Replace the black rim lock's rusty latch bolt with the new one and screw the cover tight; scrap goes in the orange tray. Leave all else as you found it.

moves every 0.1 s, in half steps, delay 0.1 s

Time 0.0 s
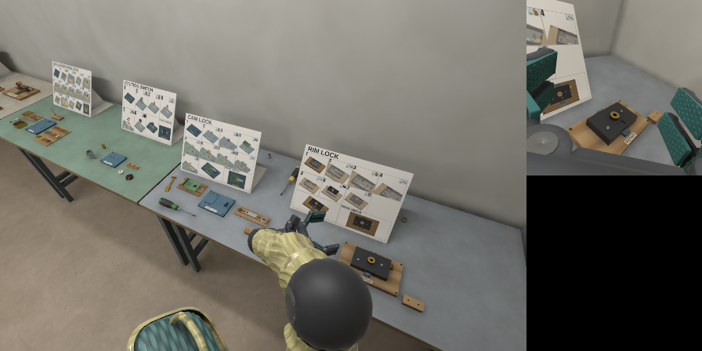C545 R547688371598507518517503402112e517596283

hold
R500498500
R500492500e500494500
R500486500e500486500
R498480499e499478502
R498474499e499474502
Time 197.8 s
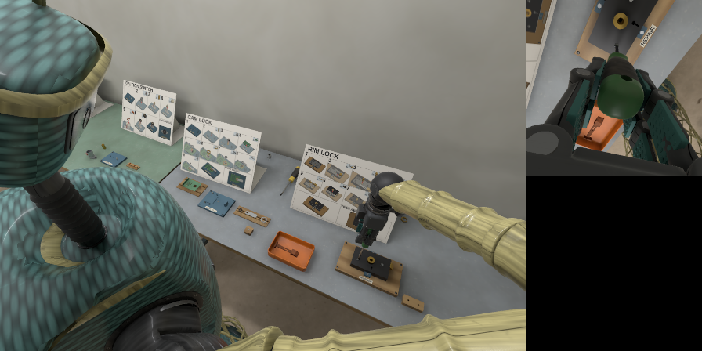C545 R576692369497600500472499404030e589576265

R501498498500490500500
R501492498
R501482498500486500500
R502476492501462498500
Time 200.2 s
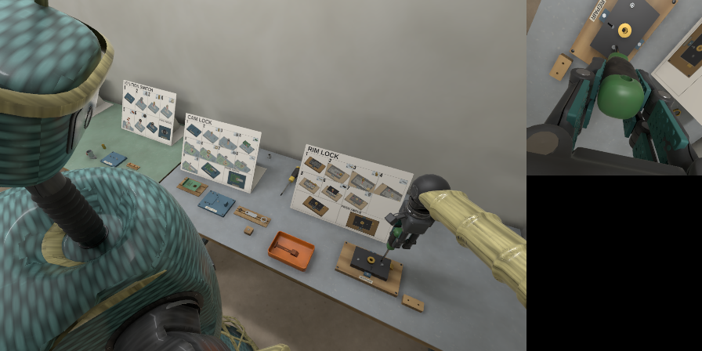C545 R602688362502600502505498600030e592590248

R503500505500472500500
hold
R498498499500498500500
hold
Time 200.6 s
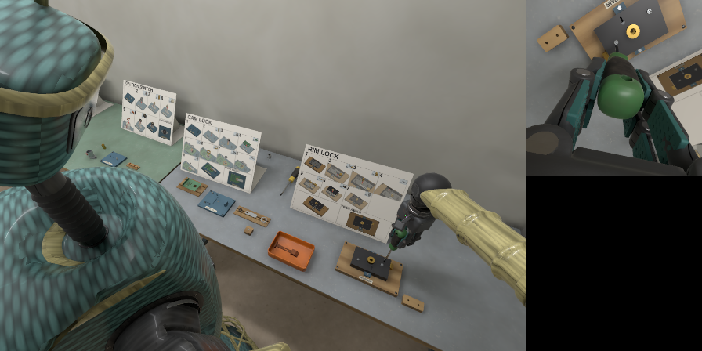C545 R604688363503600502474499597030e593590249

hold
R496504499
R490510497
R490512497
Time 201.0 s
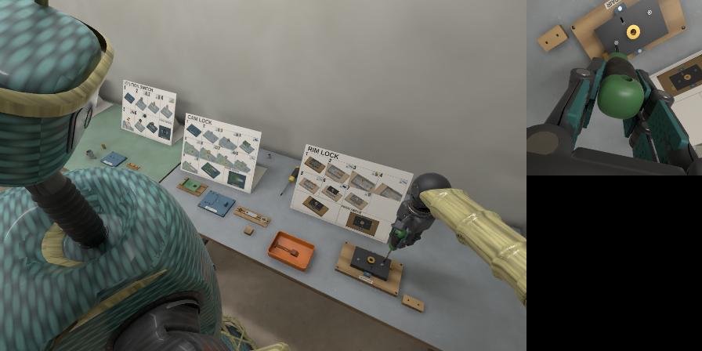C545 R603689363503600501473499596030e593590249

R496510499
R498508499
R498510499
R499506496501530498500
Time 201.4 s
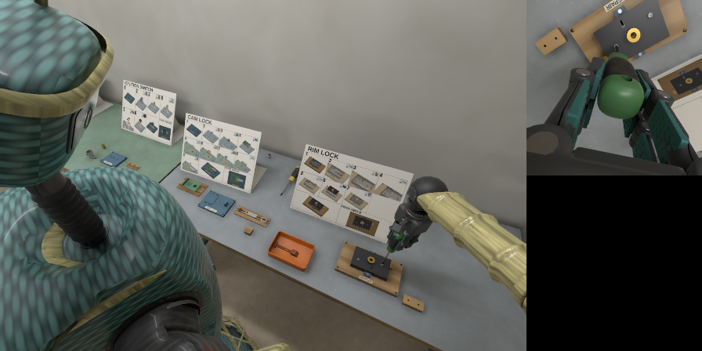C545 R602691363503600501473499596030e593591249

R500506492500574500500e500500500
R499506489499598502500
R497504489499604502500
R495504490499604502500
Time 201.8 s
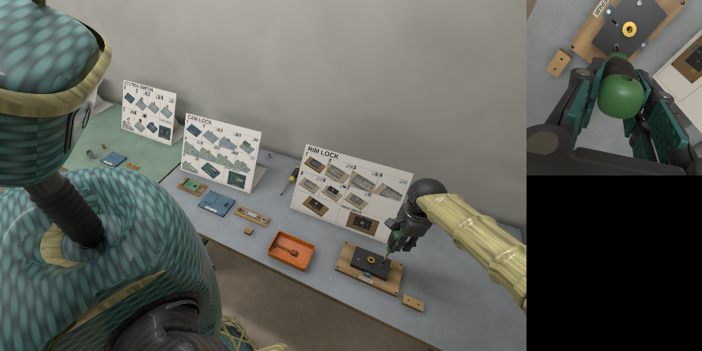C545 R602692361504600500518499598030e593591249

R492504491499604502500e499496502
R490504493498604499500e499498502
R489504495499604502500
R489504495499606502500
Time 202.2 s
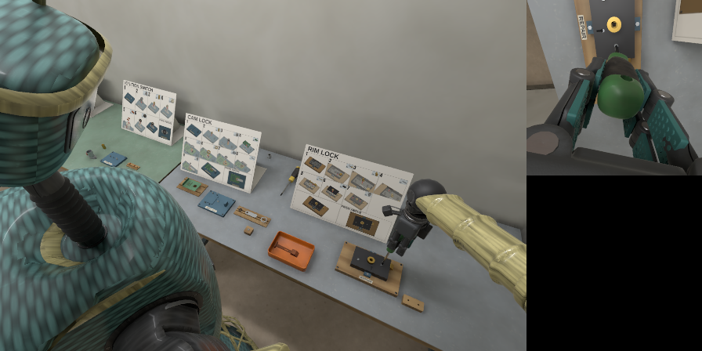C545 R601692359503600498581499558030e592589249

R488504497499606502500
R487504500499604502500
R487504502499604502500
R488504505499604502500e500494508
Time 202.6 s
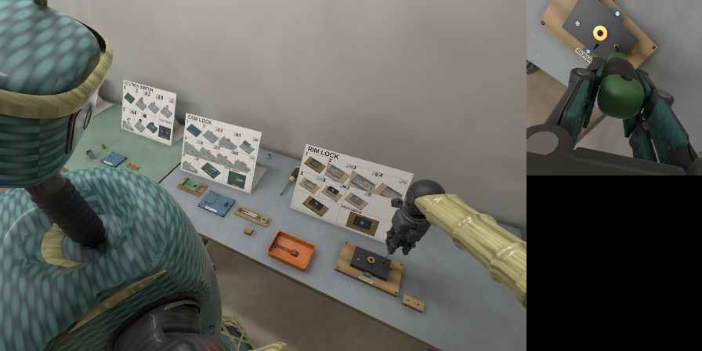C545 R598692358500600497599499483030e592586250

R489504507499604502500e500496508
R491504508499604502500e499492510
R493504508500604500500e499492512
R495504511500604500500
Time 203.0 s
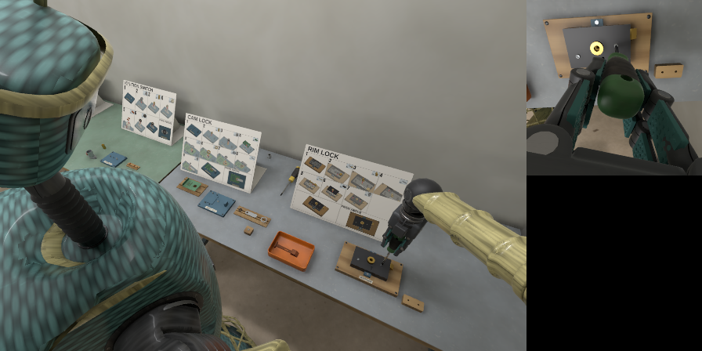C545 R596692360498600498559499419030e591584252

R497504512500604500500
R499504512499606502500
R500504513499606502500
R503504511500604500500
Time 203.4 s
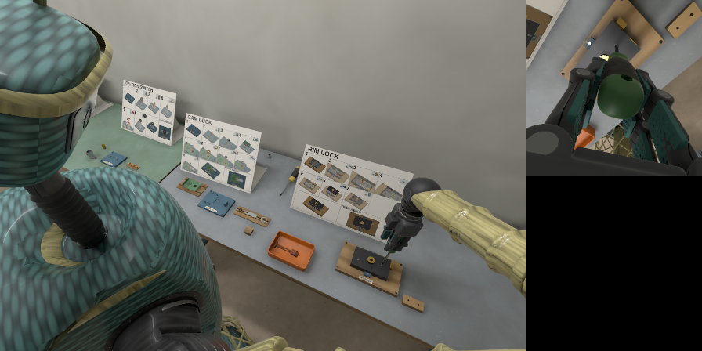C545 R596692362497600500485500401030e591581254

R505504510500604500500e495484515
R508504509499606502500e496486513
R510504507499606502500e495484515
R507500504500580500500
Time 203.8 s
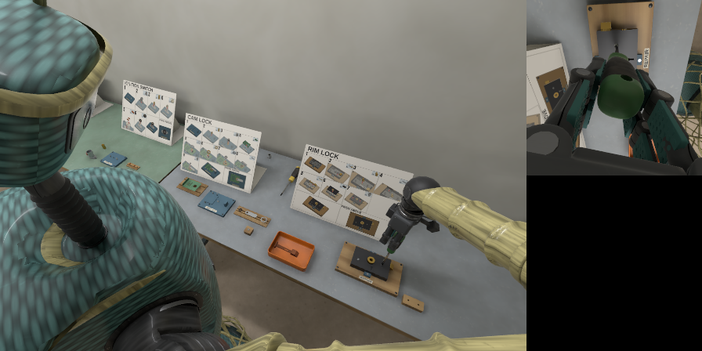C545 R597692364498600502420500440030e590576258

R501490502500540500500
R498484501500488500500
R492488498498436499500
R492496493498406499500
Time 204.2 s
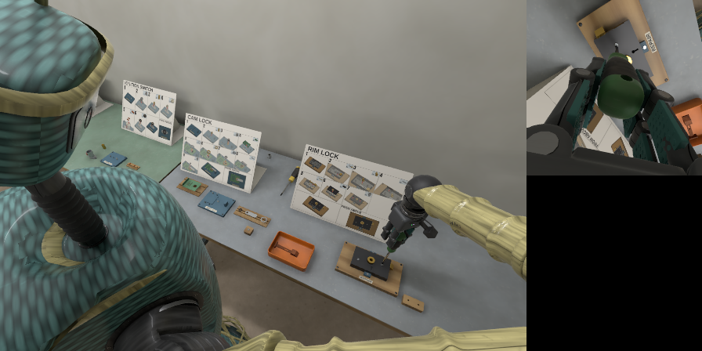C545 R598690365498600503406500467030e589574258

R492500491500398500500
R494500492500398500500
R495500490500398500500
R495498490500396500500
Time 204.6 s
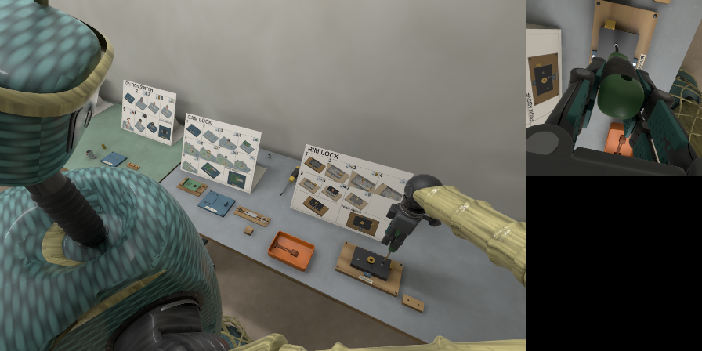C545 R596690363497600501452499412030e590578256

R499498489500396500500
R501500488500398500500
R503500488500398500500e505522483
R505500491500396500500
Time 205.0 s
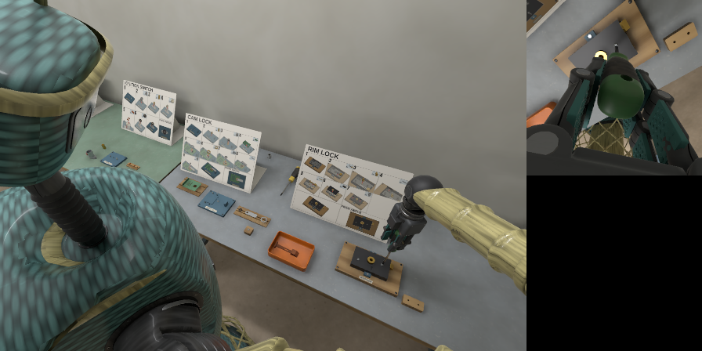C545 R596690361497600498527499404030e591581253

R508500494500396500500
R510498495501396498500
R510498495501396498500
R509498497500398500500
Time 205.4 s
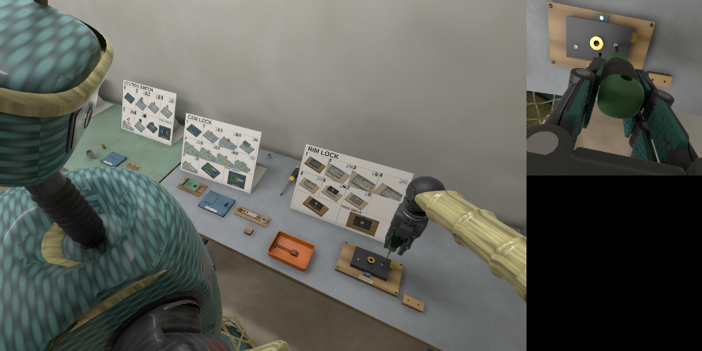C545 R598690359499600497587499450030e592585250

R510500501500398500500
R512500503500396500500
R511500505501396498500e503516497
R510498507501396498500e503516497
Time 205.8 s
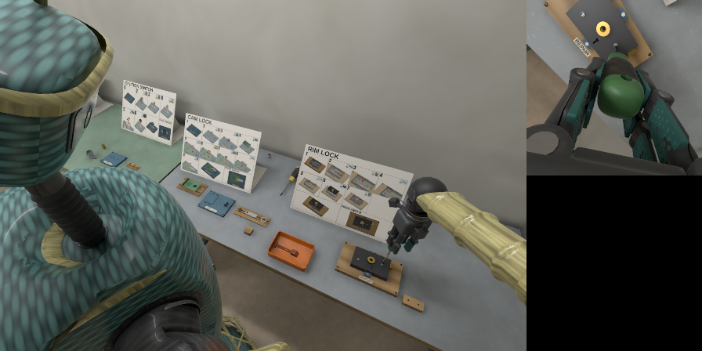C545 R600690359501600497597500525030e592587249

R508498509500396500500e502514499
R507498511500396500500
R505500512500398500500
R503498511501398498500
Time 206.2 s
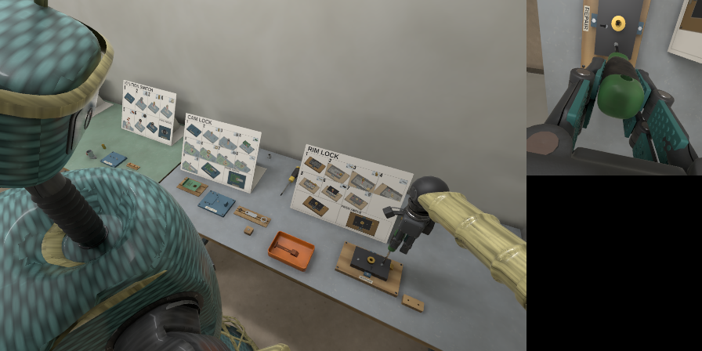C545 R603690360503600499551500586030e592590249

R499498512501398498500
R497500512500396500500
R497500512500410500500
R498498508500448500500
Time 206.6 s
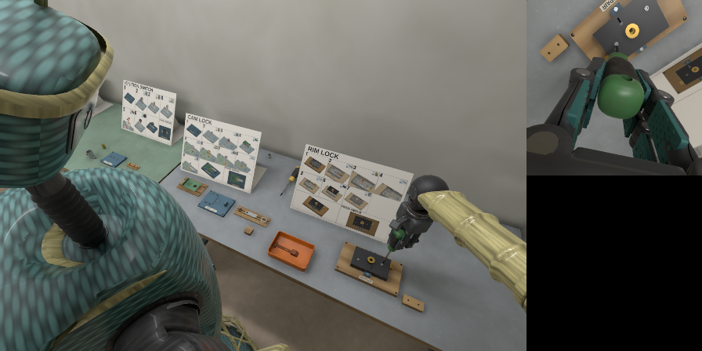C545 R603690363503600501477500597030e593591249

hold
R498498499500498500500
hold
R500500500
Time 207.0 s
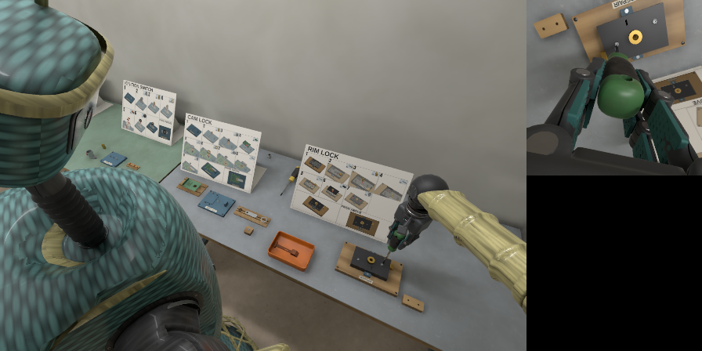C545 R603690364503600502455500589030e593592249

R498506499
R496510499
R496510499
R498508499500512500500
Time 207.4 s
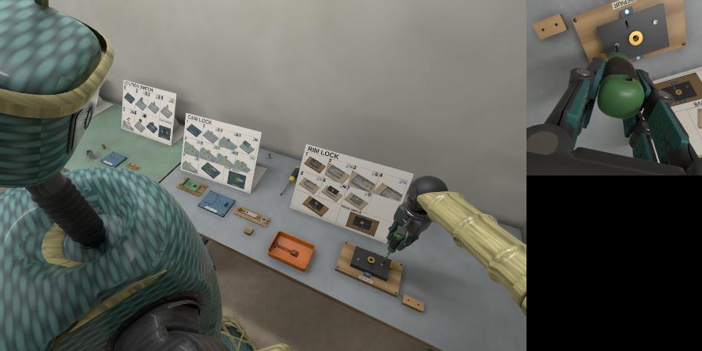C545 R602691363503600502455500589030e593592249

R502506494500550500500e501506496
R503506490500586500500
R501504488500602500500
R497504489500604500500
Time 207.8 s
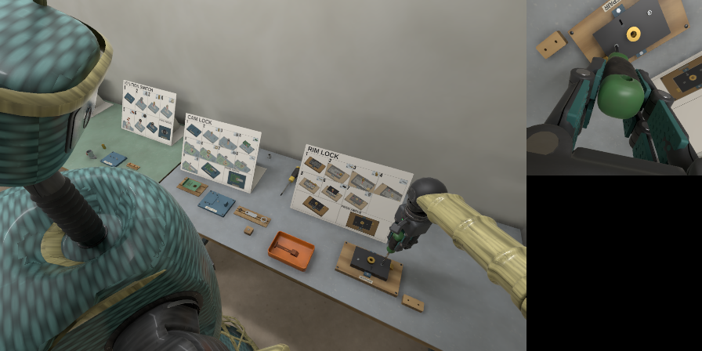C545 R603692362503600501488499599030e593593249

R495504490500604500500
R494504492500604500500e499498502
R492504491500604500500
R490504493500604500500
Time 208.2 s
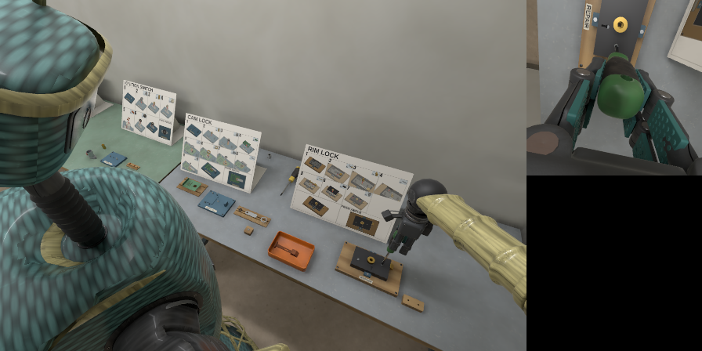C545 R602692360503600498561499579030e593591249

R489504495500604500500
R488504497500604500500
R488504499500604500500e499496502
R489504501500606500500
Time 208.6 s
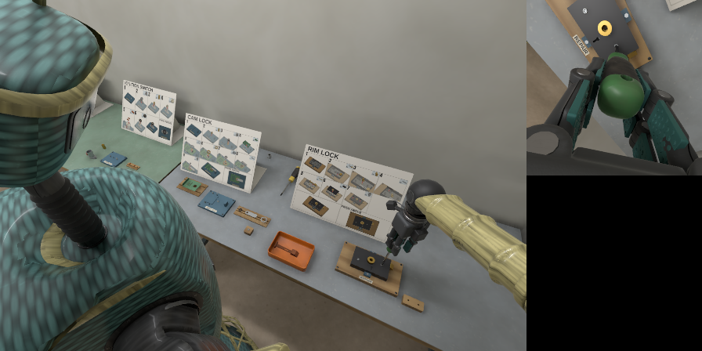C545 R600692358501600497599499514030e592588249

R489504503500606500500
R490504505500604500500
R489504507500604500500
R491504510500604500500e499494510
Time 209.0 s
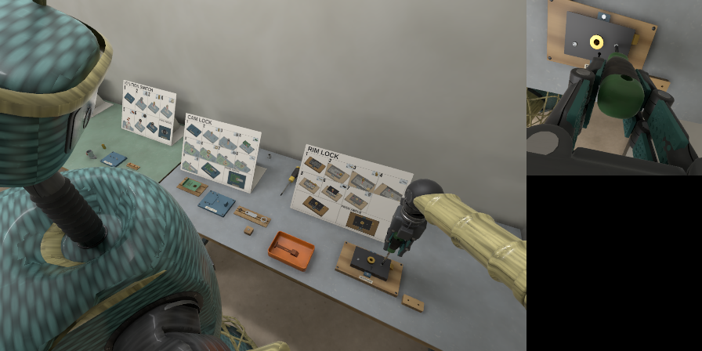C545 R597692359499600497581499441030e592586250

R495504511500604500500
R497504512500604500500
R499504512500604500500
R500504513500604500500
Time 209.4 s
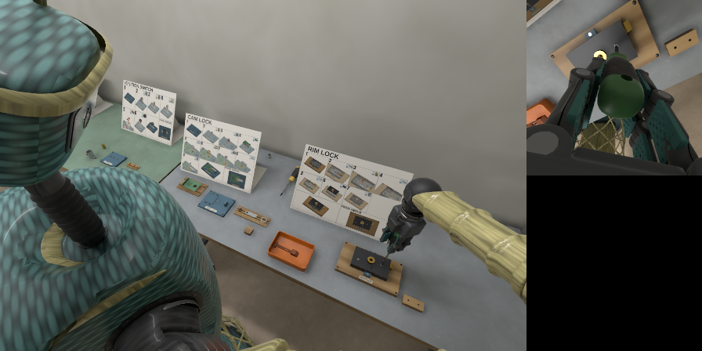C545 R596692361497600499516499401030e591584253

R503504511500606500500e497490510
R505504510500604500500
R506504508500604500500
R508504509500604500500
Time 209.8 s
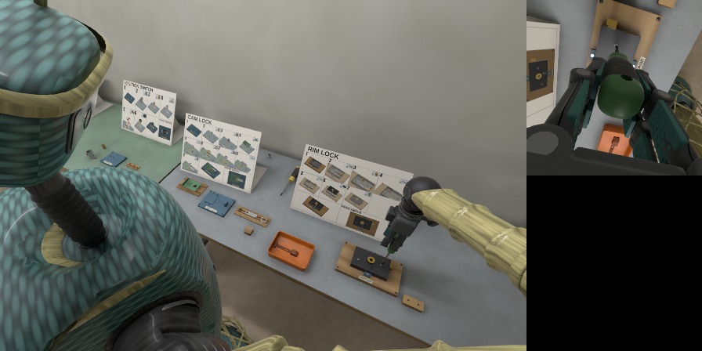C545 R596692364497600501442499418030e591581255

R508504507498600499500
R505496506498566499500
R499486502501520498500
R497484497500466500500e501504488
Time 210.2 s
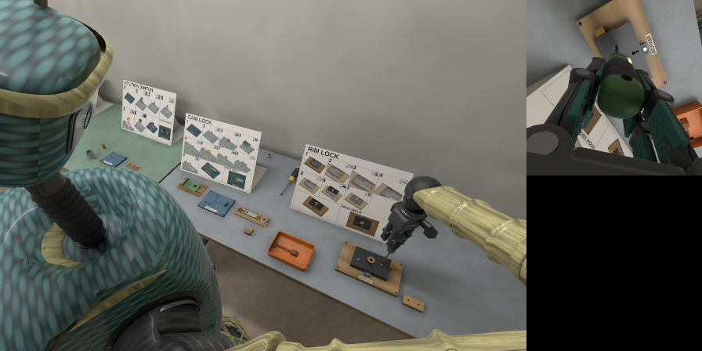C545 R598692365498600503404499471030e589576258

R492492493500422500500e507520483
R490500493500402500500e508526488
R492502493500398500500
R494498492500396500500
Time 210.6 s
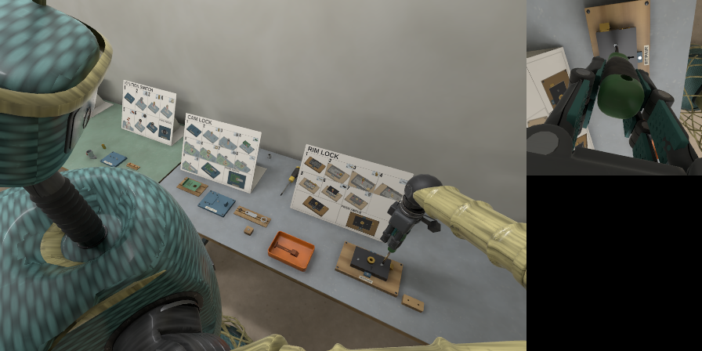C545 R597690364497600502428499431030e590579255

R497498491500398500500
R497498489501398498500
R500500487501398498500
R503500488500396500500
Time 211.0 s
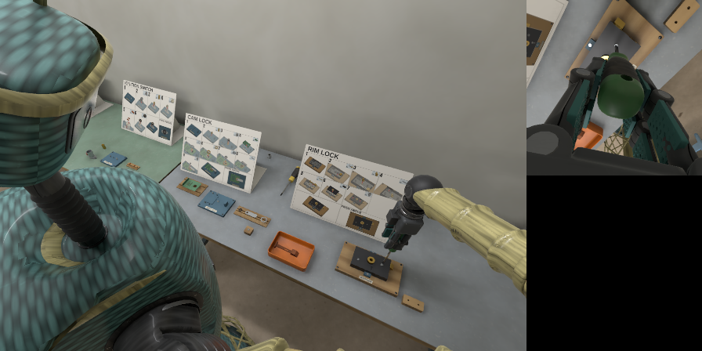C545 R596690362497600500496500400030e591582253

R505500491500396500500e504520487
R507498492500396500500e503518488
R507500492500398500500e503514490
R510498495501396498500e502512492
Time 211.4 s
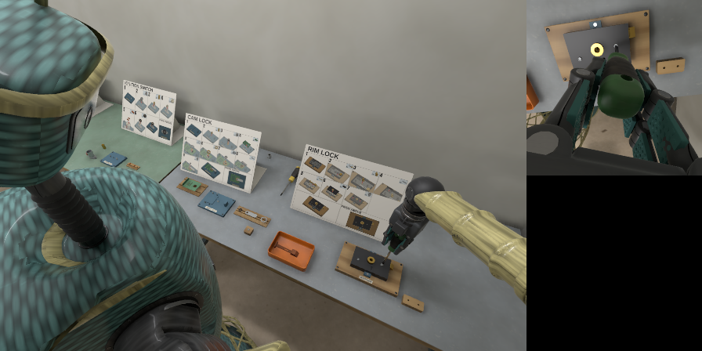C545 R597690360498600497567500426030e592586250

R509500497501396498500
R511500499501398498500
R512498501501398498500
R512498503500396500500
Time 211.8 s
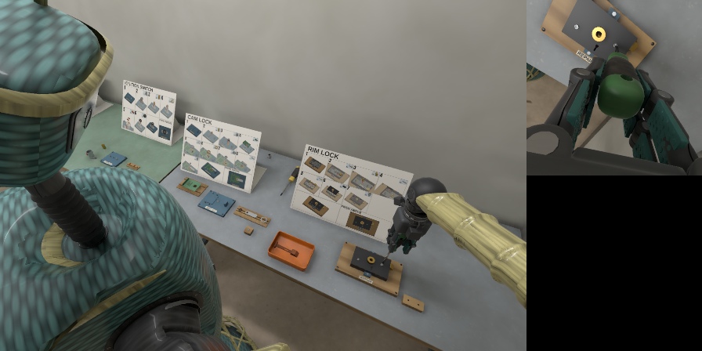C545 R599690359501600497600499495030e592588248

R511498505498396499500
R508500507501398498500
R507500511501398498500e503516497
R505498510501396498500
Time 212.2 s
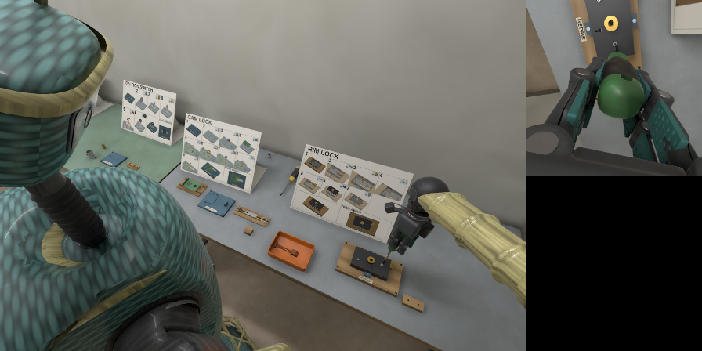C545 R602690359503600498575499566030e592589248

R503498511500396500500
R502500513500396500500
R500500515501396498500
R496498513501396498500
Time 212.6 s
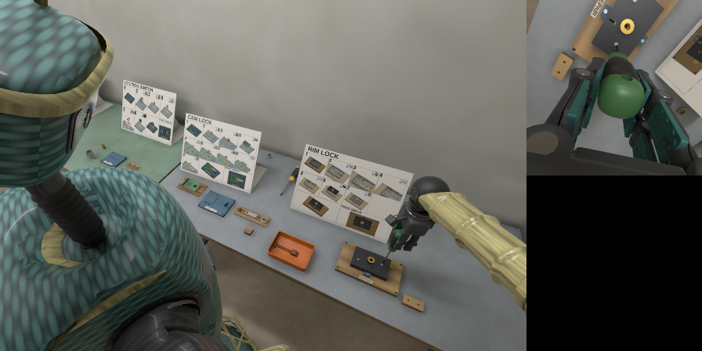C545 R603690362503600500507499600030e593592248

R495498509500424500500
R499498504500466500500
R500500500500492500500
hold
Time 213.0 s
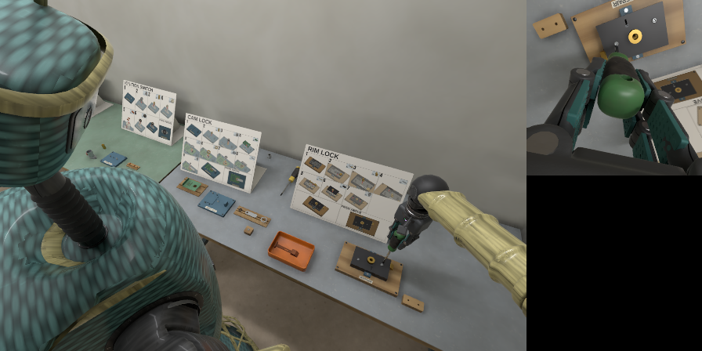C545 R603690364503600502455499589030e593593249

hold
R498502501
R494506498
R494510498
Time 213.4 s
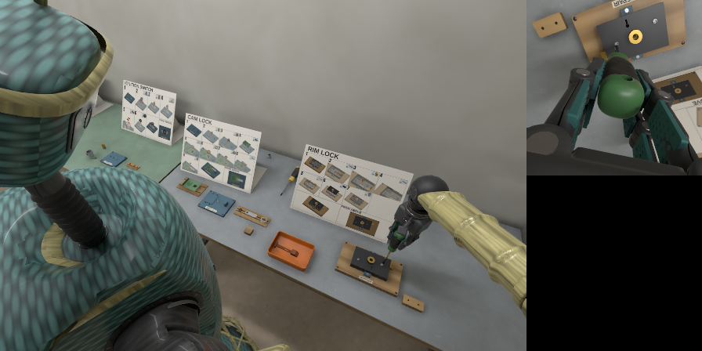C545 R603691364503600502455499589030e593593249

R496510499
R499508498500526500500e501508496
R500504492500568500500e501506498
R501504488499596502500
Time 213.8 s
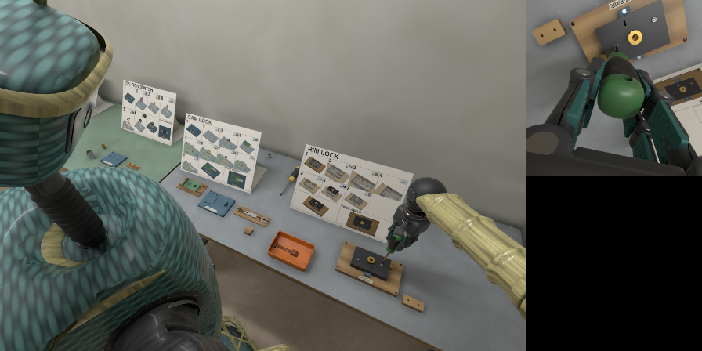C545 R602692363503600502468499595030e593594249

R500504487499604502500
R497504489499604502500
R495504490498606499500
R492504491498604499500e499496502
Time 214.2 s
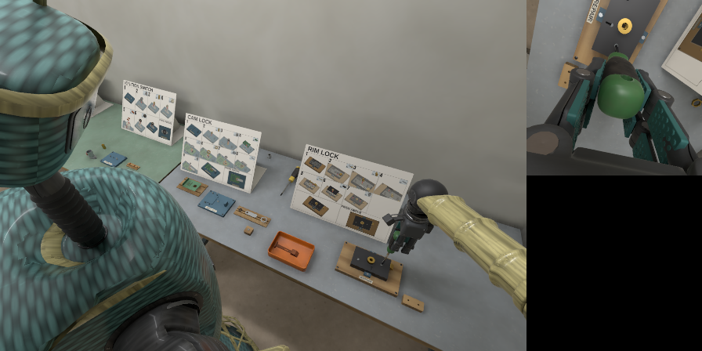C545 R602692360503600500543499590030e593592248

R490506491499604502500
R490506493499604502500
R489506495499604502500
R488506499499604502500
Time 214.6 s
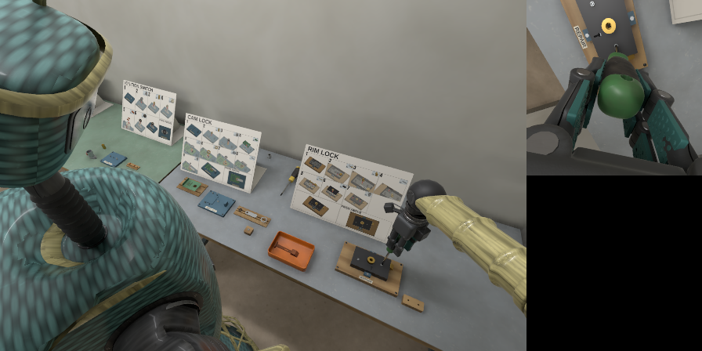C545 R600692359502600497594499535030e593591248

R487506500499604502500e499496502
R487506502500604500500e500498506
R488504505499606502500
R489504507499604502500
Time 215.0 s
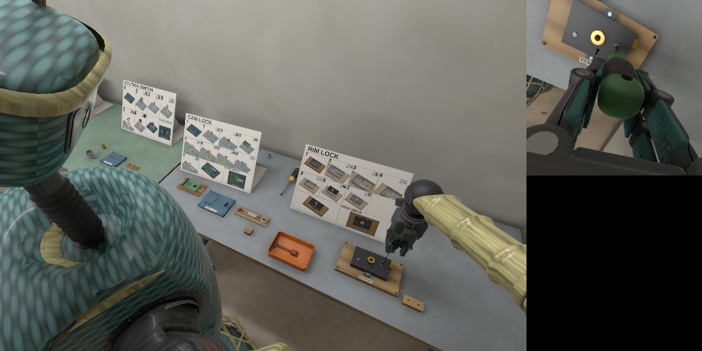C545 R598692359500600497591499459030e592589249

R489506509499604502500
R491506510500604500500e499494510
R495506511500604500500e500496508
R497504512499604502500
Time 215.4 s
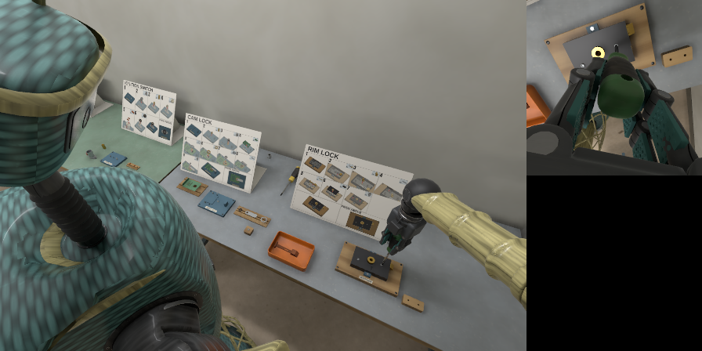C545 R596692361498600498536499407030e592586251

R500506513499604502500
R500506513500604500500
R503506511500606500500
R505506510500604500500e497488510
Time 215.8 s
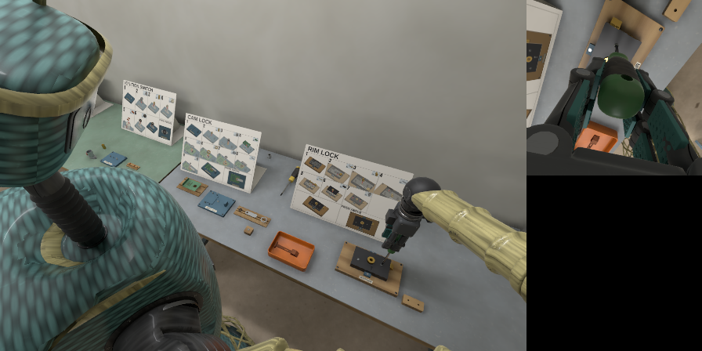C545 R596692363497600501461500408030e591583254

R508506509499604502500e498490508
R510506507499604502500e496486513
R508502507500590500500e497486512
R501492502498548499500e496486505
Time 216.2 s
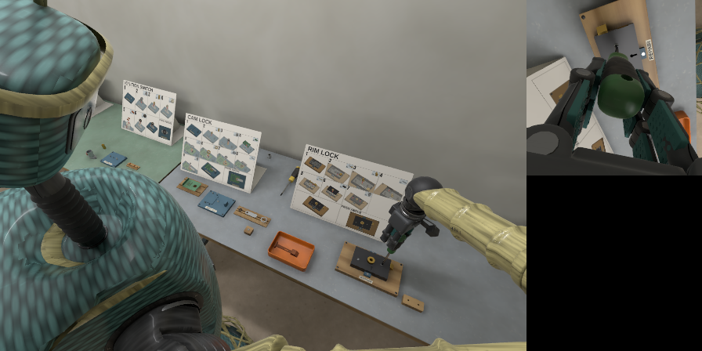C545 R598692365498600503408499461030e591580256

R498486501498498499500
R492488498500446500500
R491494495500412500500
R492498491500398500500
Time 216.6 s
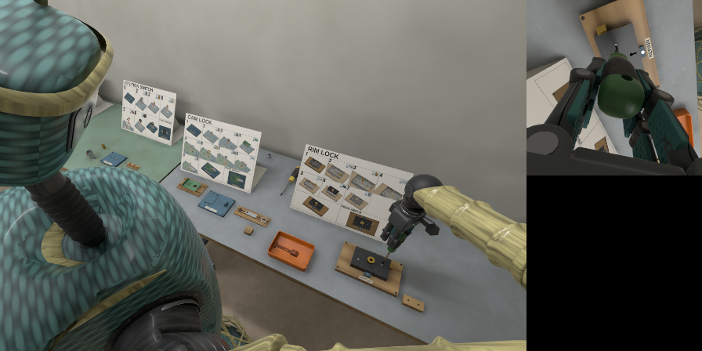C545 R597690365498600502415499448030e590579256

R492500491500398500500
R493500489500398500500
R495500488500398500500e505520485
R499498489500398500500e505522485
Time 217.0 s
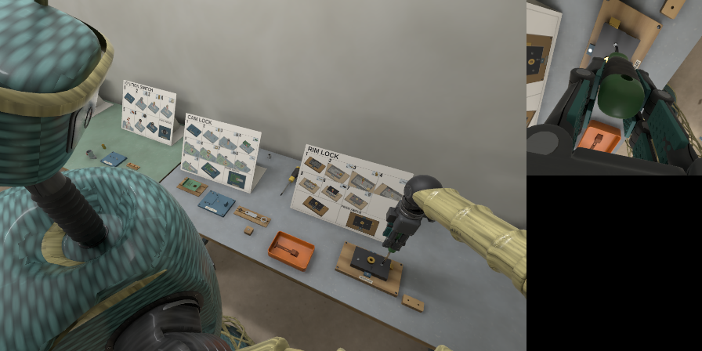C545 R596690362497600500475499403030e591582253

R503500490501396498500
R503500490500396500500
R505498491500396500500
R507498492500398500500
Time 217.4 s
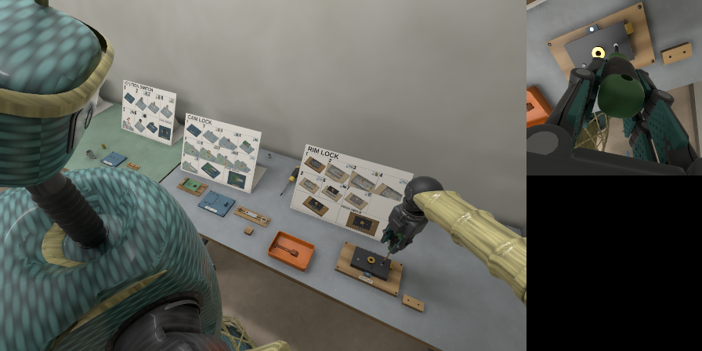C545 R596690360497600497550499414030e592586251

R509500492500398500500
R510500495501396498500
R511500499501396498500
R510498501500396500500e503516490
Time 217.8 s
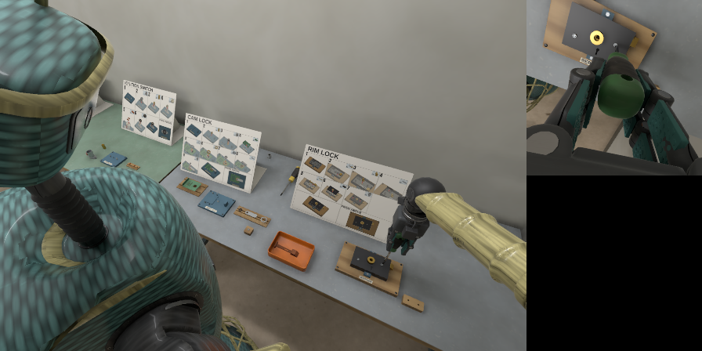C545 R599690359500600497597499474030e592588249

R510498501500398500500
R512500503500398500500
R512500508501398498500
R510500509501396498500
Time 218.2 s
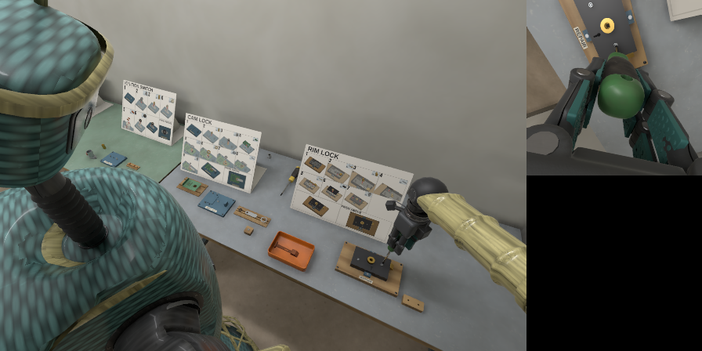C545 R601690359502600497587499549030e593590248

R506498508500396500500
R503498509500398500500
R503498511500398500500e502514499
R502498513501396498500
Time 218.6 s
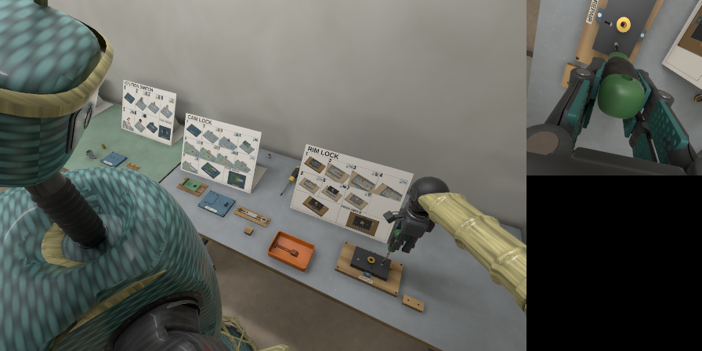C545 R603690361503600500528499596030e593592248

R500500515501396498500
R496500513500404500500
R496498507500440500500
hold
